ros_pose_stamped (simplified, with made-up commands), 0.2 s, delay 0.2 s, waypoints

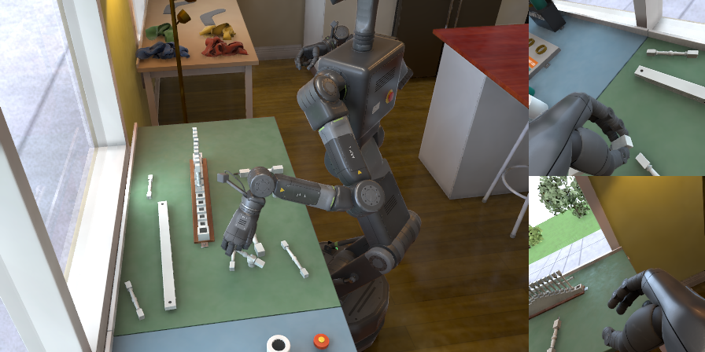R 370 -293 1077, -22 84 -50, 97 25 0, 24, tips 15 27 124, 24 66 125, 6 66 125, -10 40 66, -22 39 59. L 48 602 927, 32 -11 -94, 25 -95 20, 10, tips 15 -33 124, 24 -57 126, 6 -59 125, -10 -42 56, -22 -41 52. Base. Camera -608 1332 1893, 48 -65 -59, -81 -59 0
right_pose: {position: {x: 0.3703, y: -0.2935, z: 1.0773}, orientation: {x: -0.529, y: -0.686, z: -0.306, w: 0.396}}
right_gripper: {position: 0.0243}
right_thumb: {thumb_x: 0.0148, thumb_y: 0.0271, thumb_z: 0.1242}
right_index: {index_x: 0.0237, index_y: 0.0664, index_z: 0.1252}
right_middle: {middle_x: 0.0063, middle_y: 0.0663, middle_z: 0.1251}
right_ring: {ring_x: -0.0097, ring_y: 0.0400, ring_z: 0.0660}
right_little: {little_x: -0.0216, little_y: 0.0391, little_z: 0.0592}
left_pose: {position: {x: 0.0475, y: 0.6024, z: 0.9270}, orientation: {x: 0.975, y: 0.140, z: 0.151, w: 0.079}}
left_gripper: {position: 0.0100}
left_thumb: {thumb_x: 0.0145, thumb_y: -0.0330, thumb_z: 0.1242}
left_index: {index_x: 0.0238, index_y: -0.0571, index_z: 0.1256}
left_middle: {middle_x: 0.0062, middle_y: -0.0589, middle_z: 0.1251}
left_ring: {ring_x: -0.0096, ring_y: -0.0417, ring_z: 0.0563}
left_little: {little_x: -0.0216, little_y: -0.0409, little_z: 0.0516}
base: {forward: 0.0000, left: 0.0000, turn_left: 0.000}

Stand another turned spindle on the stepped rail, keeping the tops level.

right_pose: {position: {x: 0.3706, y: -0.2931, z: 1.0773}, orientation: {x: -0.530, y: -0.684, z: -0.307, w: 0.396}}
right_gripper: {position: 0.0244}
right_thumb: {thumb_x: 0.0155, thumb_y: 0.0265, thumb_z: 0.1243}
right_index: {index_x: 0.0237, index_y: 0.0665, index_z: 0.1252}
right_middle: {middle_x: 0.0063, middle_y: 0.0666, middle_z: 0.1252}
right_ring: {ring_x: -0.0098, ring_y: 0.0400, ring_z: 0.0662}
right_little: {little_x: -0.0212, little_y: 0.0392, little_z: 0.0575}
left_pose: {position: {x: 0.0865, y: 0.5882, z: 0.9707}, orientation: {x: 0.950, y: 0.044, z: 0.281, w: 0.130}}
left_gripper: {position: 0.0000}
left_thumb: {thumb_x: 0.0185, thumb_y: -0.0540, thumb_z: 0.1171}
left_index: {index_x: 0.0217, index_y: -0.0445, index_z: 0.1218}
left_middle: {middle_x: 0.0056, middle_y: -0.0498, middle_z: 0.1210}
left_ring: {ring_x: -0.0106, ring_y: -0.0436, ring_z: 0.0554}
left_little: {little_x: -0.0211, little_y: -0.0405, little_z: 0.0520}
base: {forward: -0.0003, left: -0.0003, turn_left: 0.000}
